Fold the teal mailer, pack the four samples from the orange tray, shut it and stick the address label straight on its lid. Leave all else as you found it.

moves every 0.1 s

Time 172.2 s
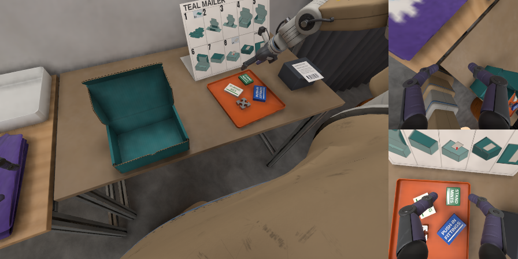C557 R561627408477586546589500546062t500460646i500539647e598538331 L385613280495591541534463586060t500539646i500462646e370525205 E466557

hold
R499498498
R498497498
hold
R499498499
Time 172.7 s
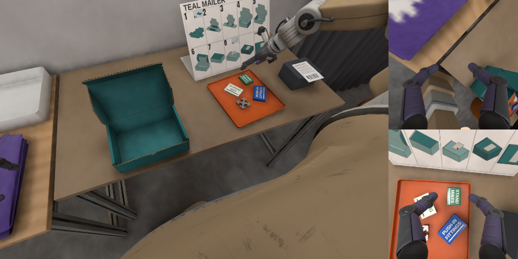C557 R560626407477586546589500546062t500460646i500539647e598538331 L385613280495591541534463586060t500539646i500462646e370525205 E466557

hold
hold
R501509499t500503500i500496500
R502521500500499500500t500509499i500487498
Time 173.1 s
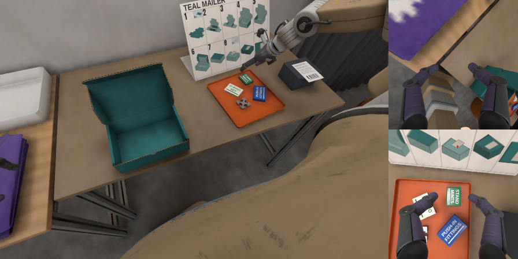C557 R560630408477586546589500546059t500461646i500537647e598539332 L385613280495591541534463586060t500539646i500462646e370525205 E466557

R502527501t500504499i500494499
R501527501t500514497i500480496
R501522500t500498500i500505501
R501516499t500496501
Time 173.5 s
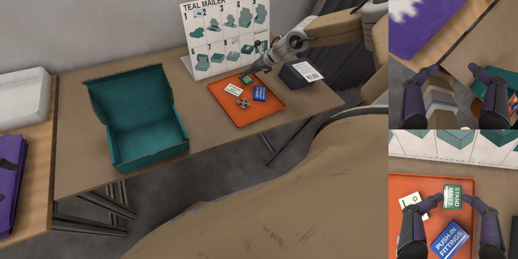C557 R561641408476586545588500547041t500469645i500527645e593544334 L385613280495591541534463586060t500539646i500462646e370525205 E466557

R500513498
R500512498
R499507498
hold
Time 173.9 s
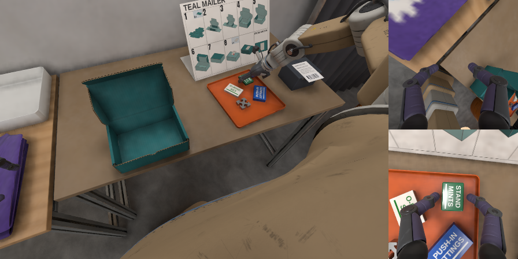C557 R561645408476586545589500547055t500464646i500535646e591548335 L385613280495591541534463586060t500539646i500462646e370525205 E466557

hold
Rt500506500i500494500
Rt500512500i500488500
Rt500512500i500488500
Rt500501500i500498500
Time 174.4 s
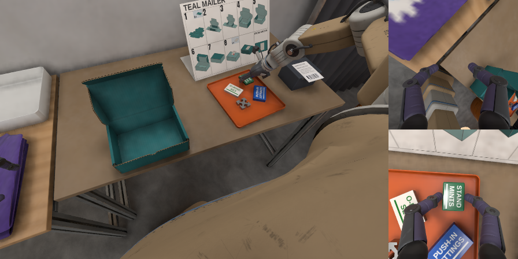C557 R561645408476586545589500546043t500471646i500530647e591548335 L385613280495591541534463586060t500539646i500462646e370525205 E466557

R500498499500499500500t500510496i500484495
Rt500520492i500469488
Rt500528488i500460481
Rt500527489i500461482
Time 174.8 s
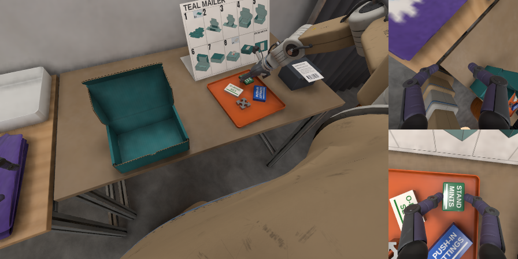C557 R561645408476586545588500547039t500472645i500528646e591548335 L385613280495591541534463586060t500539646i500462646e370525205 E466557

Rt500528489i500460481
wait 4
R501497499
hold
hold
hold
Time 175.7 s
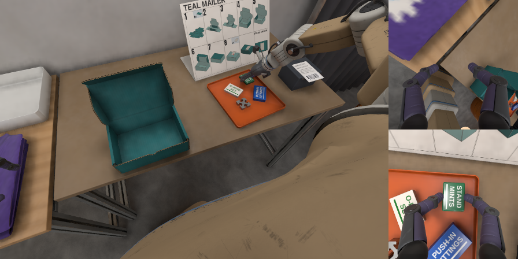C557 R561645409476586545588500547039t500473645i500529646e591548335 L385613280495591541534463586060t500539646i500462646e370525205 E466557

R500488499
R500477499
R499467498
R499462497
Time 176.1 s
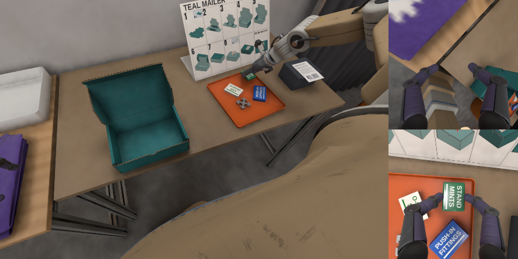C557 R561637408476586545588500547039t500473645i500529646e594543333 L385613280495591541534463586060t500539646i500462646e370525205 E466557

R495459493500501500500
R488459485
R477471469500502500500
R467483455500503500500
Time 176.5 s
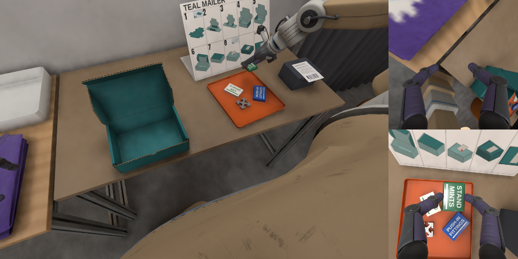C557 R556623402476586546589500546039t500473645i500529646e602538329 L385613280495591541534463586060t500539646i500462646e370525205 E466557

R460491447500503500500
R458495444499503500500
R456497442499504500500
R457497443499504500500
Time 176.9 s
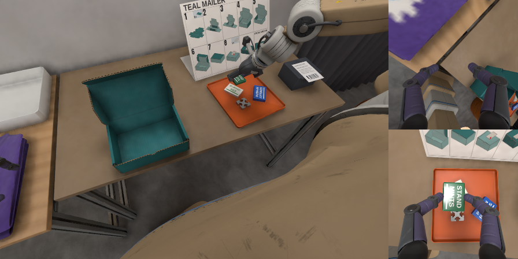C557 R540621380479586547591500541039t500473645i500529646e601537329 L385613280495591541534463586060t500539646i500462646e370525205 E466557

R456496442497503499500
R456497443493502497500e436482532
R455496445489503493500e411476532
R455496445488505489500e394472522
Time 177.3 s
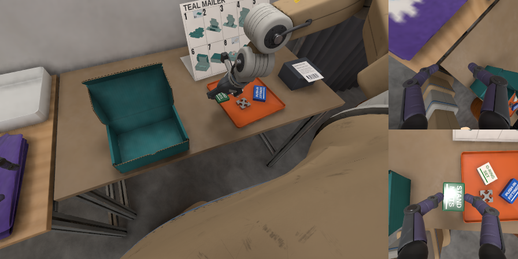C557 R521620357484590541593499537039t500473645i500529646e577531341 L385613280495591541534463586060t500539646i500462646e370525205 E466557

R455496446494507487500e382476505
R455497446500506488500e377476484
R453497452506503495500e389476465
R452498460509500503500e413488460
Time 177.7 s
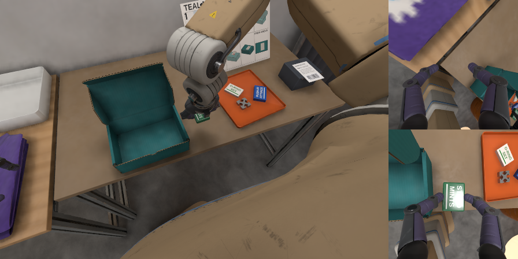C557 R503619336499591541594487530039t500473645i500529646e529520336 L385614280495591541534463586060t500539646i500462646e371525205 E466557

R453500469508496511500
R451501474505493515500
R451500478503494511500
R450499478
